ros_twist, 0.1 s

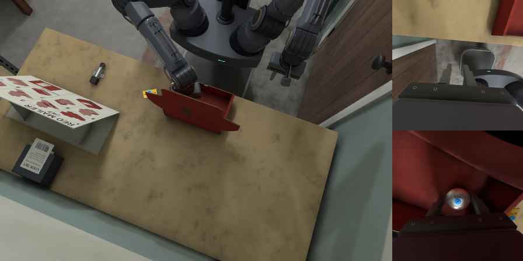R 479 2 18, 0 0 -100, 52 -86 0, 68. L 320 301 151, 0 0 -100, 0 -100 0, 28. Base. Camera 836 177 1049, -24 -9 -97, -36 93 1

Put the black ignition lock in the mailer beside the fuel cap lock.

right_twist: {linear: {x: 0.000, y: 0.000, z: 0.050}, angular: {x: 0.00, y: 0.00, z: 0.00}}
right_gripper: {position: 0.068}
left_twist: {linear: {x: 0.000, y: 0.000, z: 0.000}, angular: {x: 0.00, y: 0.00, z: 0.00}}
left_gripper: {position: 0.028}
cmd_vel: {linear: {x: 0.000, y: 0.000}, angular: {z: 0.00}}
